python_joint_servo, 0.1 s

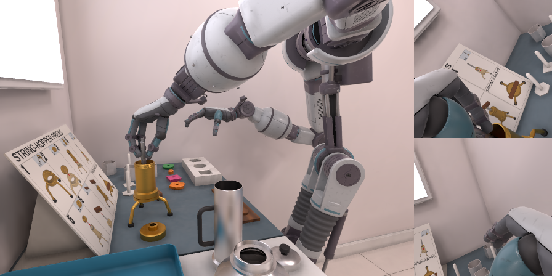R joints -12 18 -6 137 31 -40 42, 472 -79 1029, 38 76 -52, 92 -25 30, 119, tips 21 -14 152, 30 130 154, 6 130 155. L joints 85 78 -101 130 25 -57 61, 558 350 1019, 18 21 -96, -97 19 -14, 2, tips 22 -44 153, 31 -67 154, 5 -67 155. Torso joints 569. Base. Camera 261 1010 1192, 16 -97 -19, -99 -17 -1
right.servo_j([-0.213, 0.313, -0.100, 2.400, 0.541, -0.701, 0.727])
right.gripper.move(0.119)
right.move_thumb(0.021, -0.014, 0.152)
right.move_index(0.030, 0.130, 0.154)
right.move_middle(0.006, 0.130, 0.155)
left.servo_j([1.483, 1.355, -1.758, 2.265, 0.445, -0.995, 1.060])
left.gripper.move(0.002)
left.move_thumb(0.022, -0.044, 0.153)
left.move_index(0.031, -0.067, 0.154)
left.move_middle(0.005, -0.067, 0.155)
torso.move(0.569)
base.move(0.000, 0.000, 0.000)

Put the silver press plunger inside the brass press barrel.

right.servo_j([-0.211, 0.312, -0.100, 2.400, 0.540, -0.702, 0.727])
left.servo_j([1.482, 1.355, -1.759, 2.263, 0.444, -0.994, 1.061])
left.gripper.move(0.004)
left.move_index(0.030, -0.068, 0.154)
left.move_middle(0.006, -0.068, 0.155)
